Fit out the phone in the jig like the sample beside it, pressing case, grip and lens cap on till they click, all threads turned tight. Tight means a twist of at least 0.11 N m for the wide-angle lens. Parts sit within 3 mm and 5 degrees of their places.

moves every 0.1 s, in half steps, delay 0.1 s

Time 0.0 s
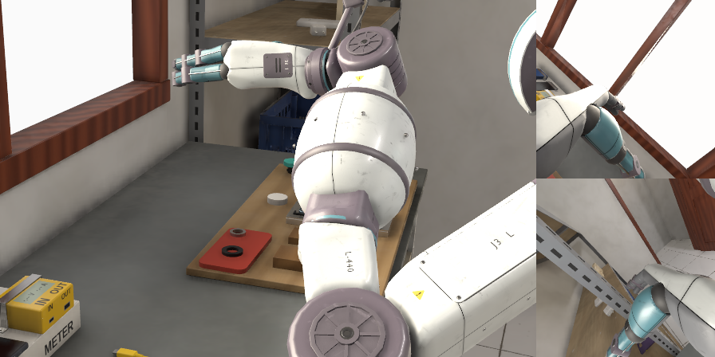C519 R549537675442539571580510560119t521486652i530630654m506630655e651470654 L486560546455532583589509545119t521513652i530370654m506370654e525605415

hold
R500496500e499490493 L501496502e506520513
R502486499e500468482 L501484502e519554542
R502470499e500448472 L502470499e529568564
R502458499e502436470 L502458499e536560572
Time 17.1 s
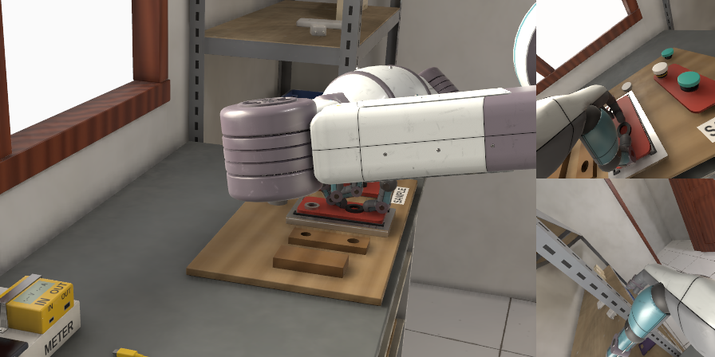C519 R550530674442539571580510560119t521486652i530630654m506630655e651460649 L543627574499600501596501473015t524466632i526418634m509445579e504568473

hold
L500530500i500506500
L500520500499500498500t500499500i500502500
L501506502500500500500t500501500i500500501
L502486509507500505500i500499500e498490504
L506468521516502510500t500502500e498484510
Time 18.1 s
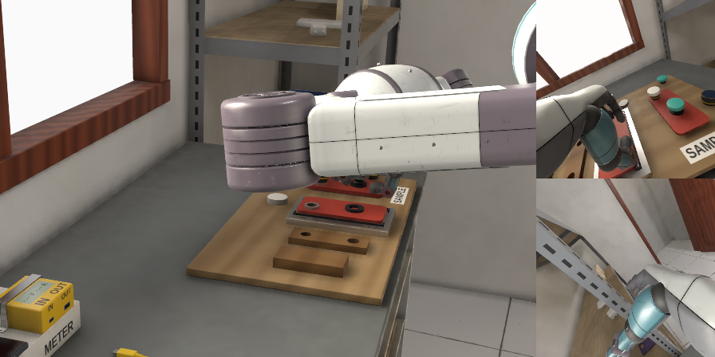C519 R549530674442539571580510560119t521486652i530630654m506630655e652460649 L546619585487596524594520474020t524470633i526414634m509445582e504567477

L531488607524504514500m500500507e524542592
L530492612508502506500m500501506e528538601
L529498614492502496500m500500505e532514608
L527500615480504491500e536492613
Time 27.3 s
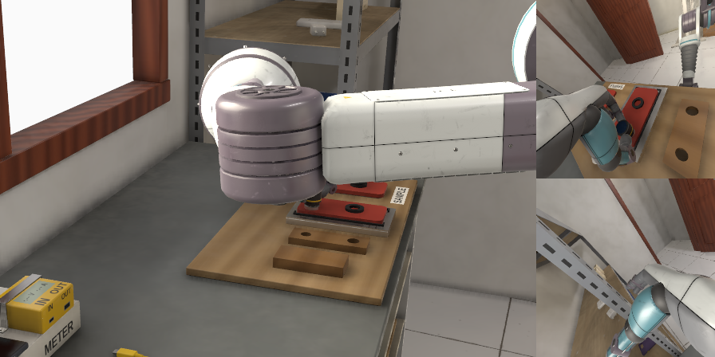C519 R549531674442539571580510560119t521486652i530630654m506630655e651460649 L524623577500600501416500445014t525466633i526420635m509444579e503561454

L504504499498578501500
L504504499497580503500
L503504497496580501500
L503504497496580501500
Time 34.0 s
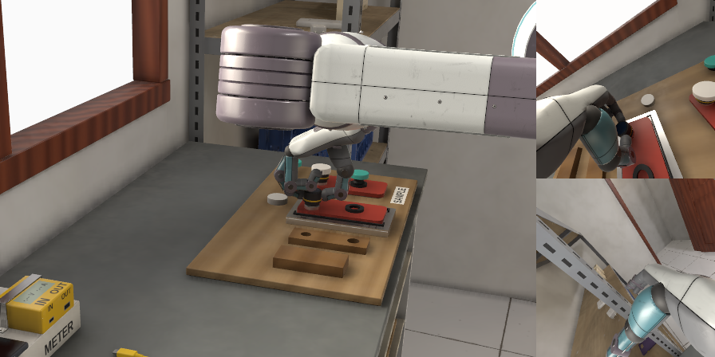C519 R549531674442539571580510560119t521486652i530630654m506630655e651460649 L524623575500600500600500493014t524467633i526420635m509446590e502546471

L500502500t501489497i502511496m500500496
L500502500m500500496
L500504500m500500496
Lm500500496
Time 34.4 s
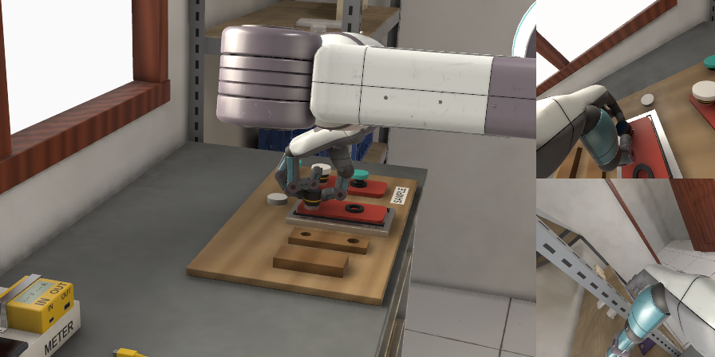C519 R549531674442539571580510560119t521486652i530630654m506630655e651460649 L524623575500600500600500493013t524466633i526420634m509446585e502546471

hold
Lm500500497
L500504500499512498500
L498504501499534498500m500499498
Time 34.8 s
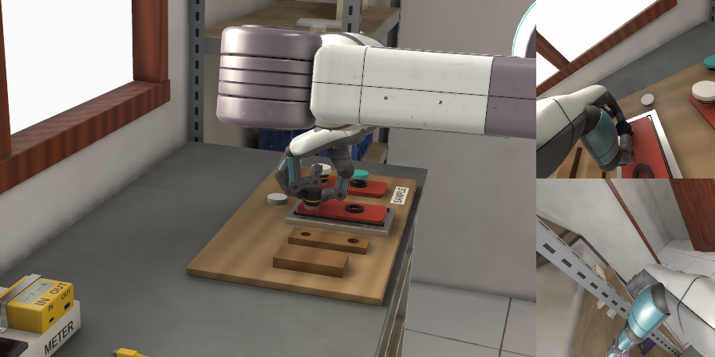C519 R549531674442539571580510560119t521486652i530630654m506630655e651460649 L524623575500600500600500490013t524466633i526419634m509446581e502546470

L498504501500556500500
L497504500500572500500m500498498
L497504500500578500500
L497504503500580497500
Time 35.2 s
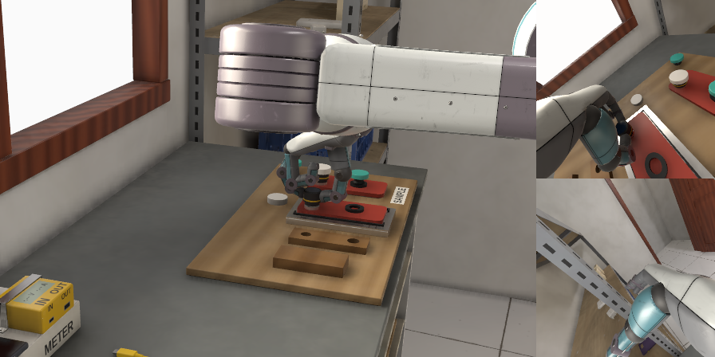C519 R549531674442539571580510560119t521486652i530630654m506630655e652460649 L524623575499600499585500447014t524466633i526419635m509444579e503544456

L497504503500580497500
L498504501502580499500
L498504501502580499500
L500504503500580497500
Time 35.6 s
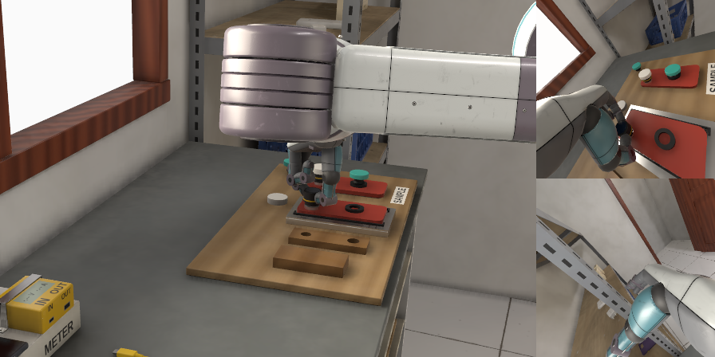C519 R549531674442539571580510560119t521486652i530630654m506630655e652460649 L524623575499600499549500413014t524466633i526419635m509444578e504542445

L500504503500580497500
L500504503501578494500
L501504504501572492500
L503504503501574494500
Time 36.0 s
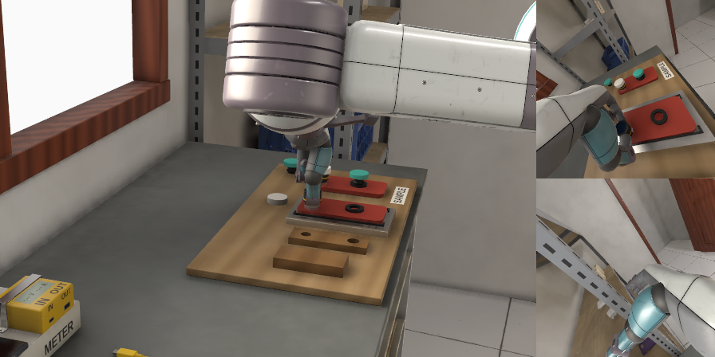C519 R549531674442539571580510560119t521486652i530630654m506630655e651460649 L524623576500600499495499400014t524466633i526419635m509444578e506535442

L501504502501584502500
L500506503503588503500
L500506503500586500500
L501504502499582498500
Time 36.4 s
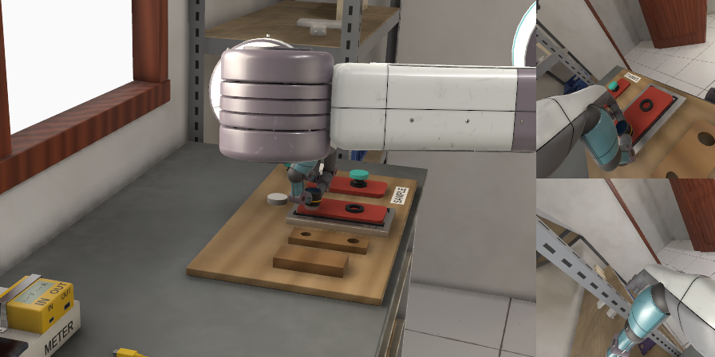C519 R549531674442539571580510560119t521486652i530630654m506630655e652460649 L524623576499600501441500419014t525466633i526419635m509444578e504548445

L503504503497580500500
L503506503497580500500
L501506502497580500500
L503506500498580501500
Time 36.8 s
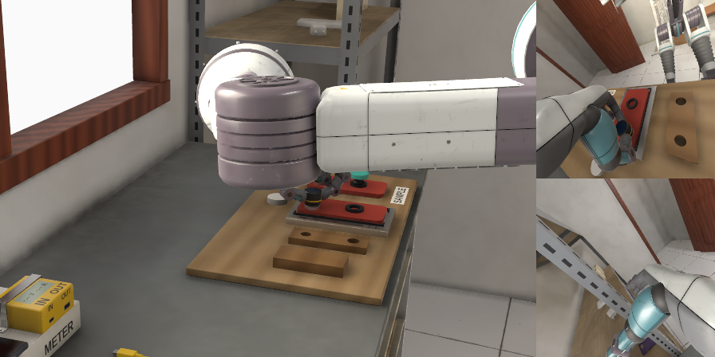C519 R549531674442539571580510560119t521486652i530630654m506630655e651460649 L524623576500600501404500471014t525466633i526419635m509444578e503560462

L503504500498580501500
L503504500498580501500
L503506500496580501500
L503504500497580503500
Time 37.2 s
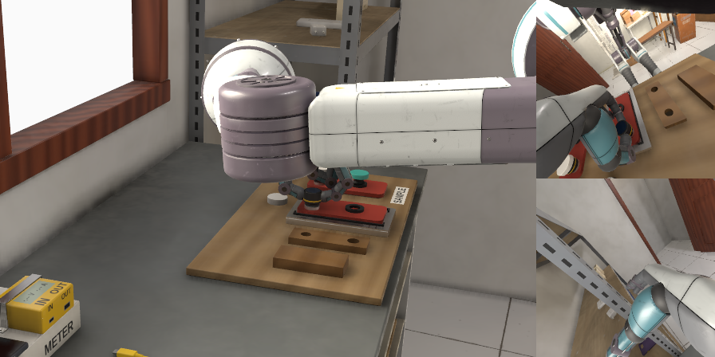C519 R549531674442539571580510560119t521486652i530630654m506630655e651460649 L525623576500600501404500527014t525466633i526419635m509444578e503562478

L503504500498578501500
L502504499498572501500
L502504499497556503500
L502504499498532501500
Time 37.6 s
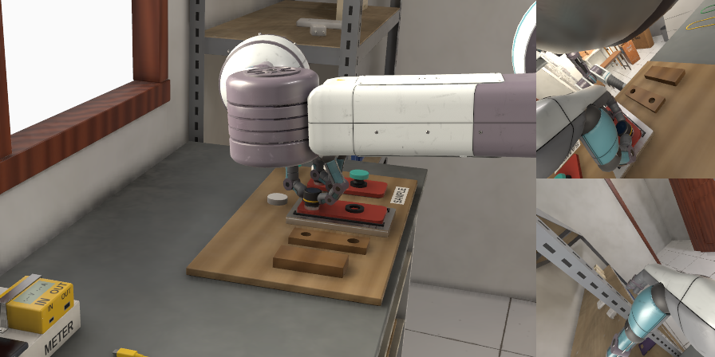C519 R549531674442539571580510560119t521486652i530630654m506630655e651460649 L525623576500600501428500569014t525466633i526419635m509444578e505561489

hold
L500504500
hold
L500500500t500494498i501508498
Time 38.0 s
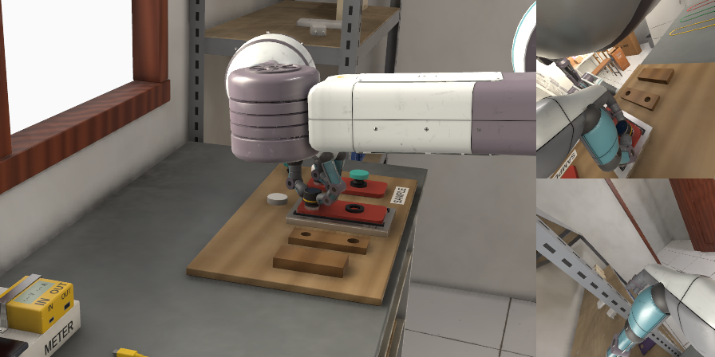C519 R549531674442539571580510560119t521486652i530630654m506630655e651460649 L525623576500600500431500573014t525466633i526419635m509444578e505561490

Lt500498500i500502500
Lt500501500i500499500
hold
Lt500501499
Lt500501500i500499500
Lt500504500i499496500
Lt500505500i499495499
Li500497500
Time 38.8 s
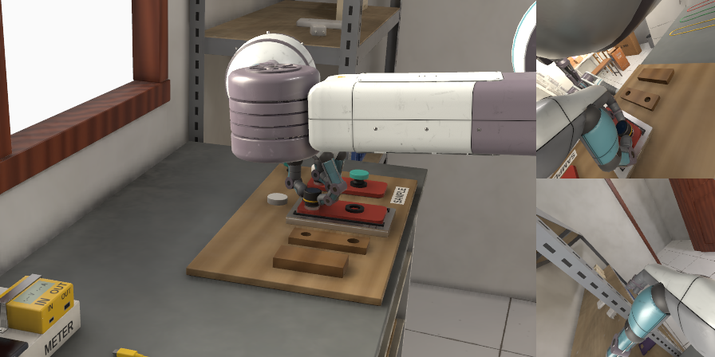C519 R549531674442539571580510560119t521486652i530630654m506630655e651460649 L525623576500600500431500573019t525469633i526416635m509444578e505561490

Lt500501500i500498500m500501506
Lt500499500m500502509
L500498500m500502509e499486498
L500496500500494500500m500500507e497476497
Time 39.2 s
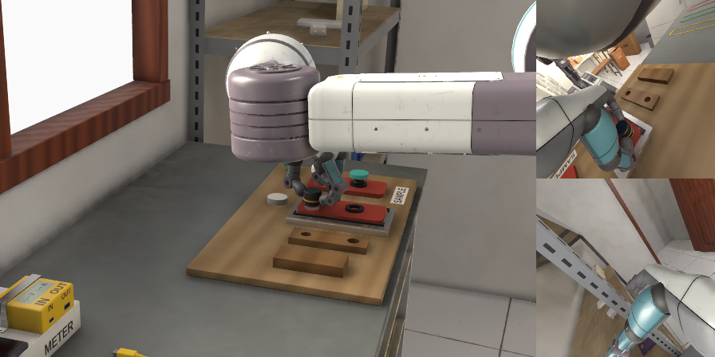C519 R549531674442539571580510560119t521486652i530630654m506630655e651460649 L525623576500600500431500573023t525472633i525413635m509446584e505561490

L501496502500472500500m500499505e496488485
L498500501500446500500m500499504
L497502500500420500500e492518439
L496502501500402500500
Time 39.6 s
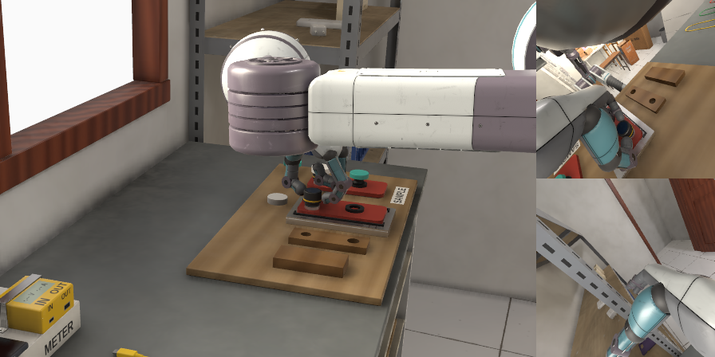C519 R549531675442539571580510560119t521486652i530630654m506630655e652460649 L525622576500600500419500558022t525471633i525412635m509445592e504559487

L496498501502394499500e493516403
L497500500503392497500e495510390
L496498498503392497500
L497500497504392499500e503492384
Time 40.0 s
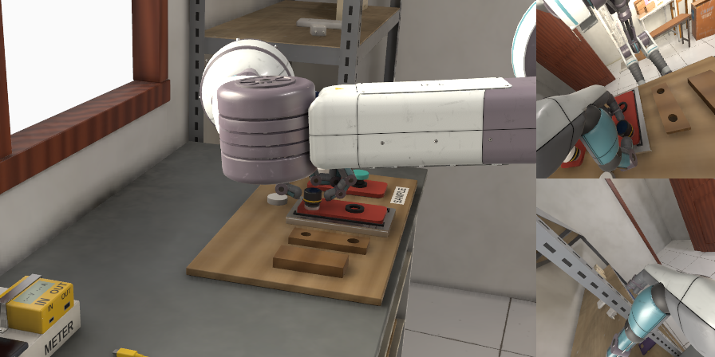C519 R549531674442539571579510560119t521486652i530630654m506630655e652460649 L525623577499600499401499490022t525471633i525412635m509445593e503561469

L496500498504396499500
L497498497504402499500e509468407
L499498498504414499500
L502498499504424499500e508450444
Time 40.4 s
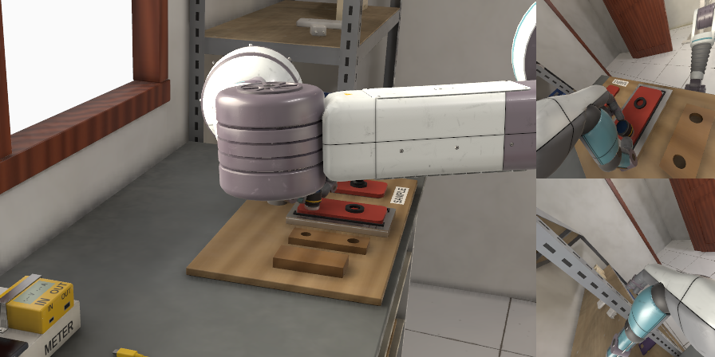C519 R549531674442539571579510560119t521486652i530630654m506630655e652460649 L524623576499600498434498425022t525471633i525412635m509445593e504557449

L502500499503430500500
L499498498503434500500
L500500497503440500500e506444485
L500500497503442500500
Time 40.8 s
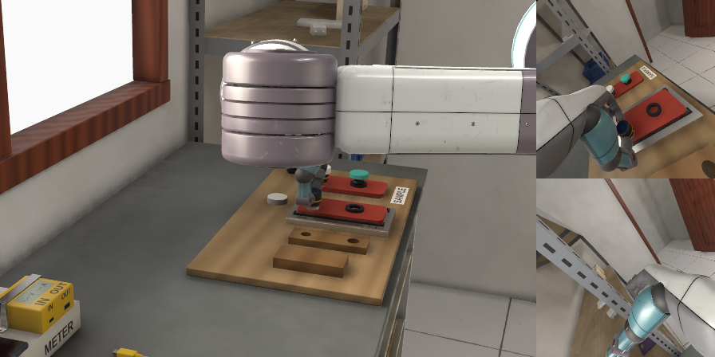C519 R549531674442539571580510560119t521486652i530630654m506630655e652460649 L524623576500600499479499402022t525471633i525412635m509445593e505546441

L500500497501440502500
L500502497500436500500
L502500499501432502500e496528511
L502500499501426502500
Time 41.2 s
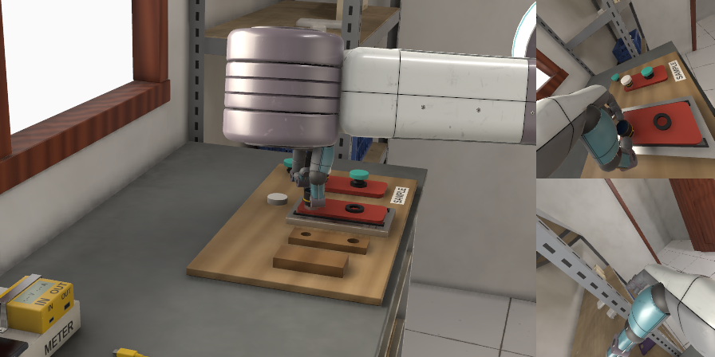C519 R549531674442539571580510560119t521486652i530630654m506630655e652460649 L524623575501600499523499403022t525471633i525412635m509445593e505543440

L502500499500416503500e488528546
L502500499500406503500
L503500500500400503500e486524597
L504500499498398501500
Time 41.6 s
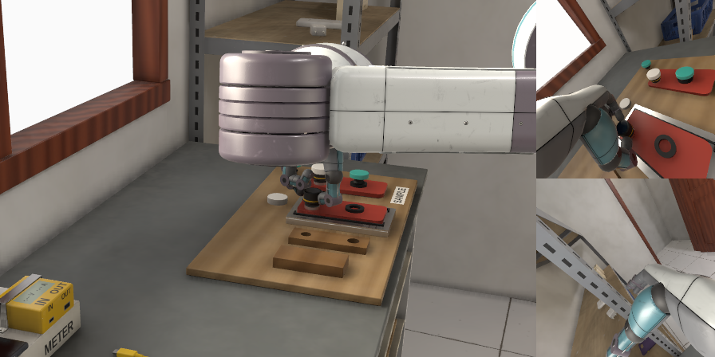C519 R549531674442539571580510560119t521486652i530630654m506630655e651460649 L524623575501600501579500439022t525471633i525412635m509445593e503551453

L504500499497412503500e494522606
L504500499497434503500
L503500500497462503500
hold
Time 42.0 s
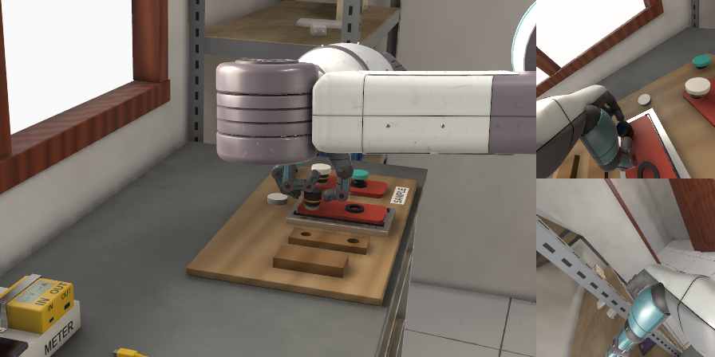C519 R549531675442539571580510560119t521486652i530630654m506630655e651460649 L524623575501600502599500487022t525471633i525412635m509445593e502555466

hold
hold
L500500500t500498500i500501500
Lt499495500i500504500
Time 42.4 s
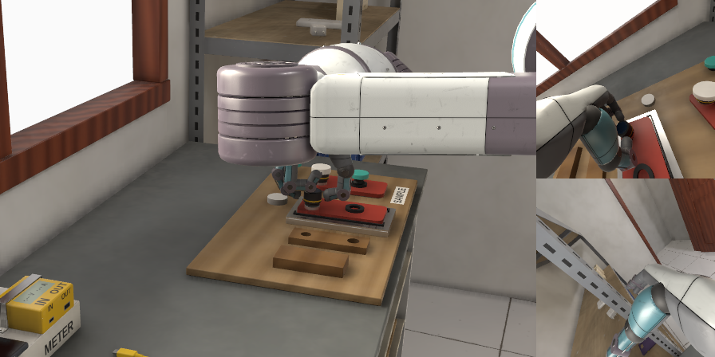C519 R549531674442539571580510560119t521486652i530630654m506630655e652460649 L524623574500600501600500493022t525471633i525412635m509445593e502556469

hold
Li501504500
Lt500503500i500504500
Li500504501
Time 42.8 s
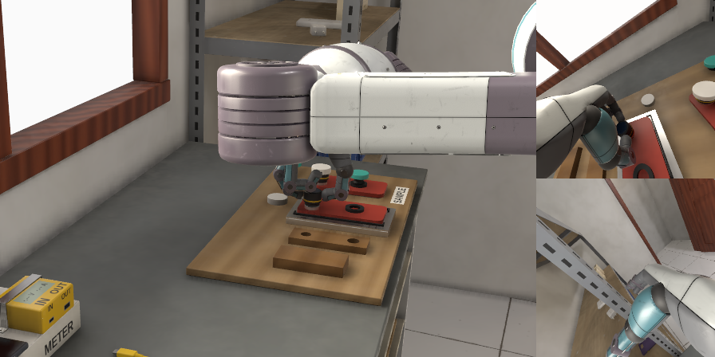C519 R549531674442539571580510560119t521486652i530630654m506630655e652460649 L524623575500600500600500493016t524468633i526417635m509445593e502556469

Lt500501500i500499500
Lt501496499i501503499m500500499
Lt501491498i501507497m500501496
Lt501488496i502511495
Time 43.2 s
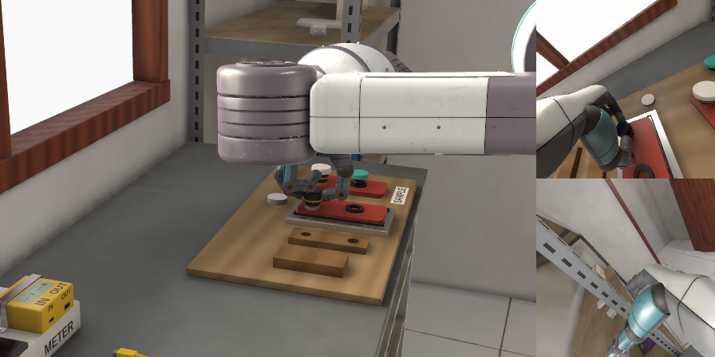C519 R549531674442539571580510560119t521486652i530630654m506630655e652460649 L524623574500600500600500493016t524468633i526419635m509445592e502556469

L500502500m500500496
L500504500t501489497i502511496m500500496
L500504500m500500496
Lm500500496
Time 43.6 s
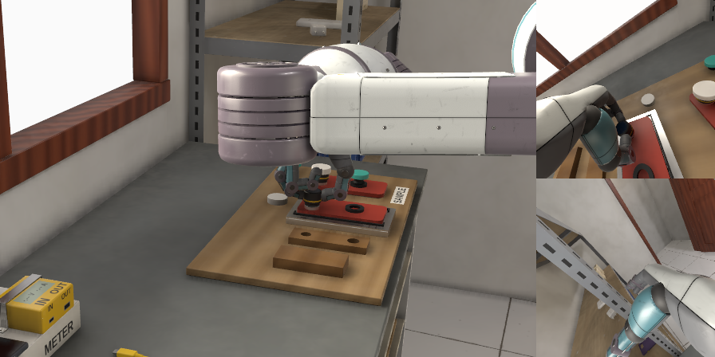C519 R549531674442539571580510560119t521486652i530630654m506630655e652460649 L524623574500600500600500493013t524466633i526420634m509446586e502556469

L500506500499504498500m500500496
L498506501499524498500
L498504501500546500500m500500496
L497504500500564500500
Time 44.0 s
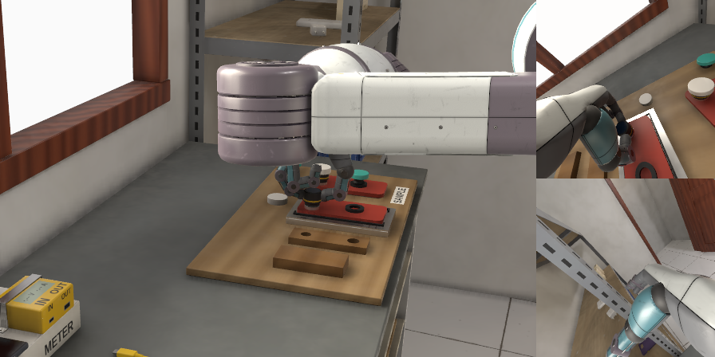C519 R549531674442539571580510560119t521486652i530630654m506630655e652460649 L524623575500600500598500482013t524466633i526420635m509446582e502556467

L498504501500574500500
L498504501500580500500m500498499
L498504501502582499500
L498504501500580497500
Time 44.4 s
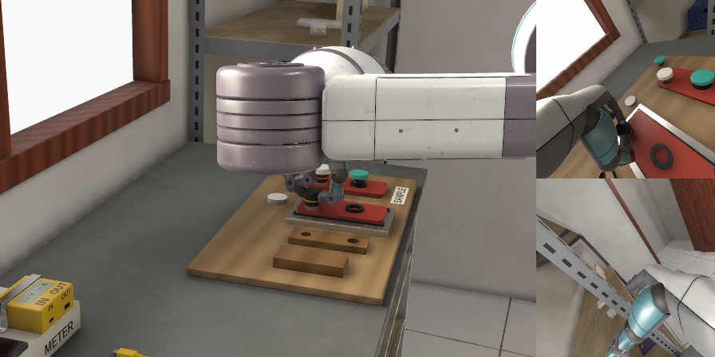C519 R549531674442539571579510560119t521486652i530630654m506630655e652460649 L524623575499600499576500435014t524466633i526419635m509445579e503553452

L498504501500580497500
L498504501502580499500
L500504503502580499500
L501502502500580497500
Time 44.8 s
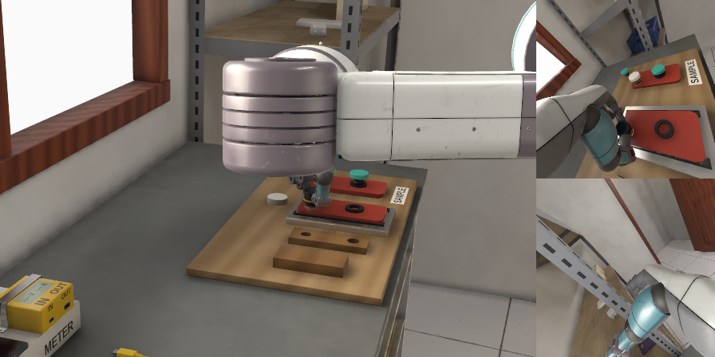C519 R549531674442539571580510560119t521486652i530630654m506630655e652460649 L524623575499600499522500402014t524466633i526419635m509444579e505548439

L501504502500580497500
L500504503502580499500
L500504503500580500500
L501504502499580498500
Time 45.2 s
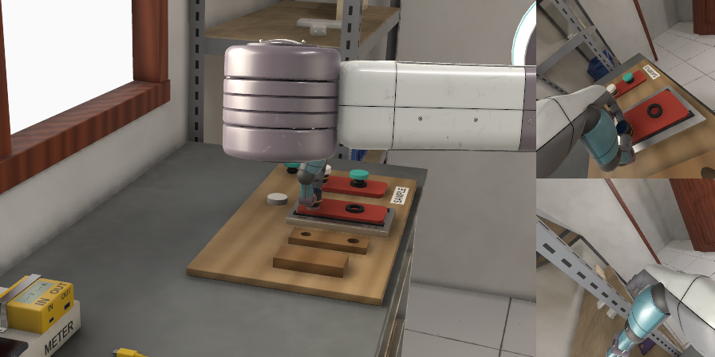C519 R549531674442539571580510560119t521486652i530630654m506630655e652460649 L524623576499600500473500404014t524466633i526419635m509444579e505546440

L501504502499580498500
L501504502499580498500
L503504500499580498500
L503506500497580500500
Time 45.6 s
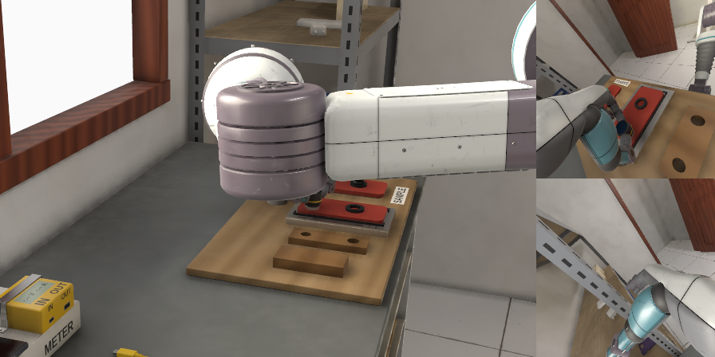C519 R549531674442539571580510560119t521486652i530630654m506630655e652460649 L524623576500600501425500434014t524466633i526419635m509444579e504558449

L503506500497580500500
L503504500498580501500
L502504499498580501500
L502506499498582501500
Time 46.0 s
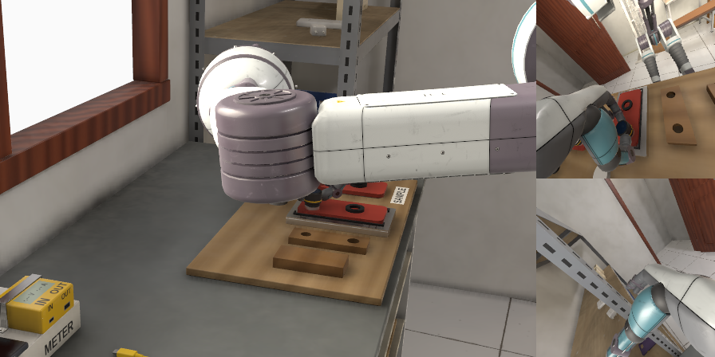C519 R549531674442539571580510560119t521486652i530630654m506630655e651460649 L525623576500600501401500484014t524466633i526419635m509444579e503564464

L502504499497582503500
L502504499497580503500
L502506499497578503500
L500504497498574501500
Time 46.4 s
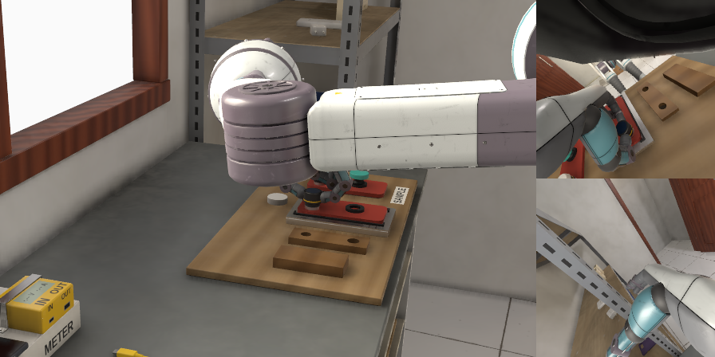C519 R549531674442539571580510560119t521486652i530630654m506630655e651460649 L525623576500600501409500541014t524466633i526420635m509444579e504565480

L500504497498566501500
L500504497498544501500
L499504498498520501500
hold
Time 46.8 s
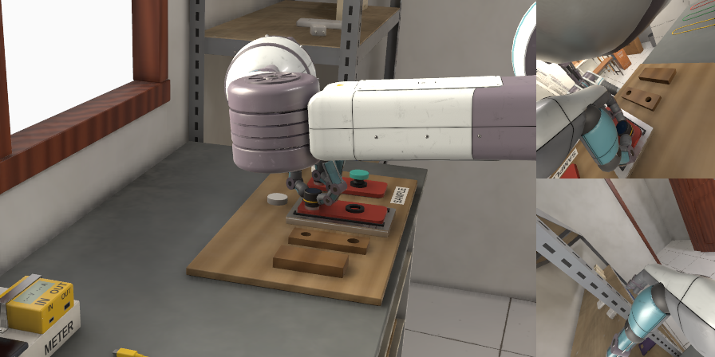C519 R549531675442539571580510560119t521486652i530630654m506630655e651460649 L526623576501600500431500572014t524466633i526420635m509444579e505564490

hold
L500500500500500500500t501491497i502510496
Lt500496499i500505499
Lt500501500i499500500
Li500499500
hold
Lt500501500i500499500
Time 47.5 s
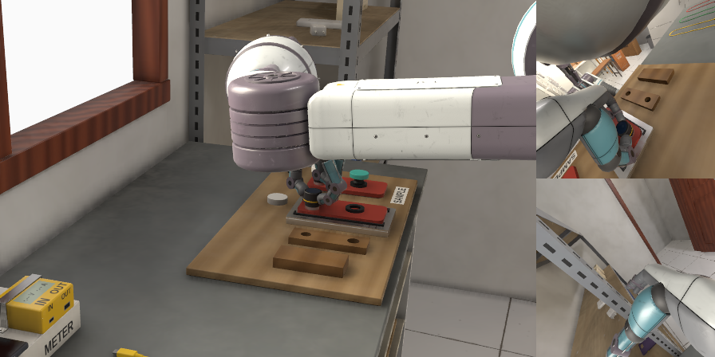C519 R549531674442539571580510560119t521486652i530630654m506630655e652460649 L526623576501600500432500573017t524467633i526418635m509444579e505564490

Lt500502500i500498500
Lt500506501i499495500m500501502
Lt500506500i499495500m500501507
Lt500502500m500500507
Lm500500507
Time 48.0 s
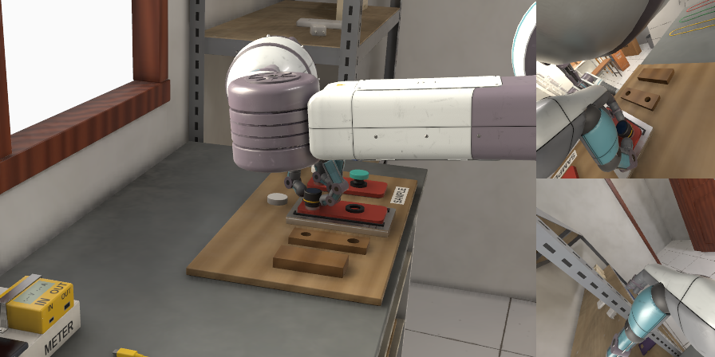C519 R549531674442539571580510560119t521486652i530630654m506630655e652460649 L526623576501600500432500573024t524473634i525413635m509445583e505564490

Lt500498500m500500507e499490498
L500498500m500501506e498478501
L500498500498484501500e495454494
L498498501498460501500e492442478
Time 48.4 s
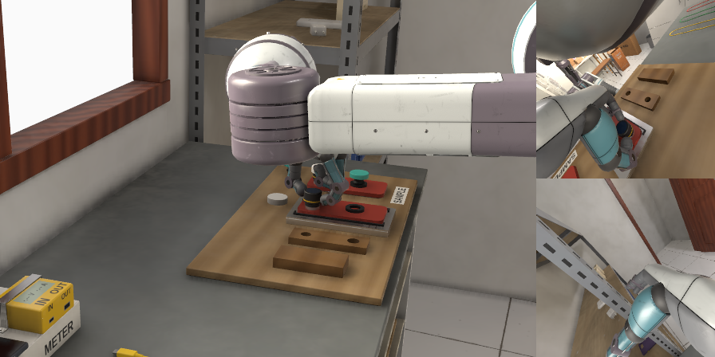C519 R549531674442539571580510560119t521486652i530630654m506630655e652460649 L526623576500600500431500572023t524471633i525412635m509445592e505562490

L496498501500432500500e490464454
L496498501503408500500
L496502498502396499500
L496502498503392497500
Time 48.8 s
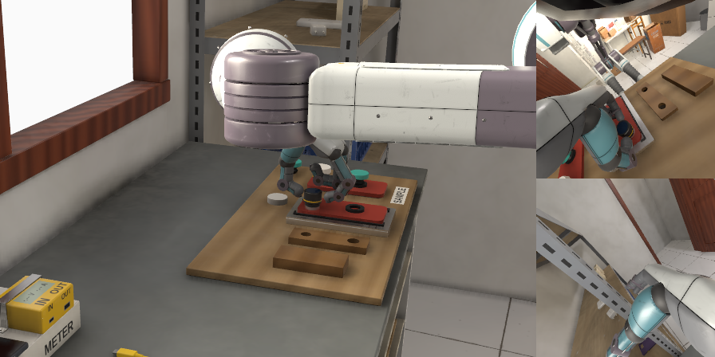C519 R549531675442539571580510560119t521486652i530630654m506630655e652460649 L525623576499600499404499528023t524471633i525412635m509446592e503555482

L496500498503392497500e497516386
L497498500504392499500
L497498500504394499500e505484392
L497500497504398499500
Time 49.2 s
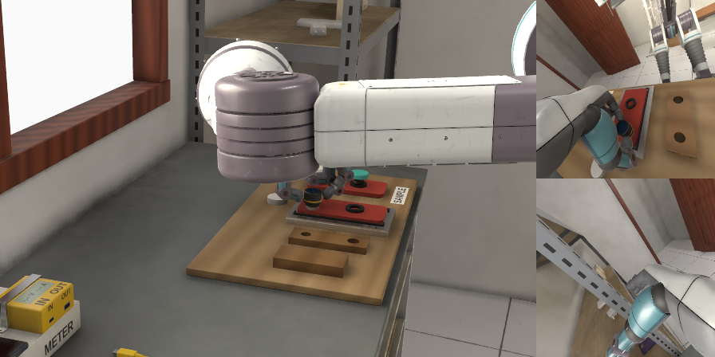C519 R549531674441539571579510560119t521486652i530630654m506630655e652460649 L524623576499600499412499453023t524471633i525412635m509446592e502558461

L497498497504408499500e509452420
L500498497504422499500
L499498498504432499500e510438461
L500500500503436500500e509426480
